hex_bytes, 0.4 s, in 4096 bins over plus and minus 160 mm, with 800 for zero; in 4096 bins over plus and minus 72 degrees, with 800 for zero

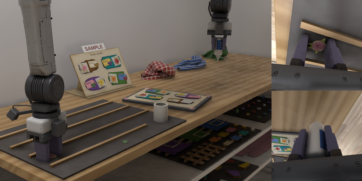R 341 257 1634, 0 100 0, 98 0 -22, 31. L -224 423 948, 0 100 0, 50 0 87, 34. Base. Camera 441, 0 26 97, 100 0 0

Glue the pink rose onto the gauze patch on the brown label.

800800800800800800B3D7FE802714800800800A88800800800
